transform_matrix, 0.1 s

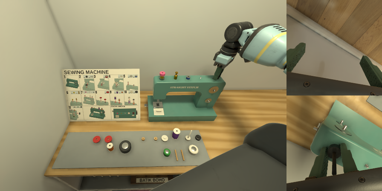R 503 -578 1028, 0 0 -100, -36 93 0, 25. L 46 355 372, 3 12 -99, -100 1 -3, 110. Base. Head -22 43. Camera 151 -31 1390, 68 -27 -68, -38 -93 0
right matrix: -0.932 -0.363 0.000 0.503 -0.363 0.932 -0.001 -0.578 0.001 -0.001 -1.000 1.028; gripper: 0.025
left matrix: -0.003 -1.000 0.029 0.046 -0.993 0.007 0.116 0.355 -0.117 -0.028 -0.993 0.372; gripper: 0.110
base: 0.000 0.000 0.000
head: -0.385 0.751

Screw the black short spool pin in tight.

right matrix: -0.993 0.117 0.004 0.504 0.117 0.993 0.006 -0.578 -0.003 0.007 -1.000 1.028; gripper: 0.016
left matrix: -0.004 -1.000 0.029 0.046 -0.993 0.007 0.116 0.355 -0.116 -0.028 -0.993 0.372
